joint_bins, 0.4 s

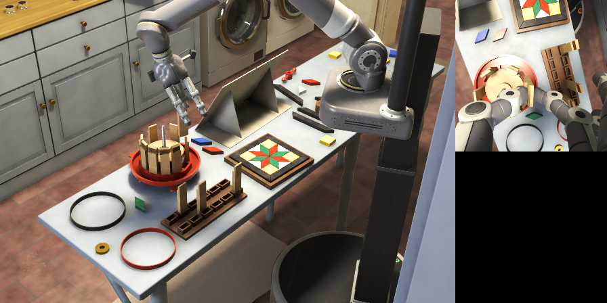R joints -21 41 -1 79 -27 90 -140, 596 195 1095, -24 -12 -96, -69 72 9, 2, tips 0 -15 175, 30 97 175, 0 10 177, -30 108 170. Torso joints 875. Base. Camera -11 1821 2147, 22 -78 -58, -96 -27 1

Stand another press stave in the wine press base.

152 153 116 69 123 175 126 0 128 128 128 128 128 128 128 128 128 128 122 132 128 128 128 128
